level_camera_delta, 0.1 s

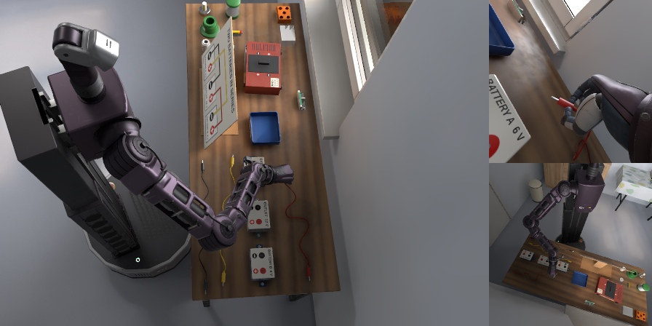R 234 1422 521, 23 97 -6, 89 -19 42, 0, tips 15 29 90, 16 46 91, 5 37 52, -9 36 47, -19 35 43. Base. Camera 1503, 6 92 38, 100 -7 0

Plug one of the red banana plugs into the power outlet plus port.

R479483461475489488499t504526480i506476479m500500500r500500500l500500500 B500500500
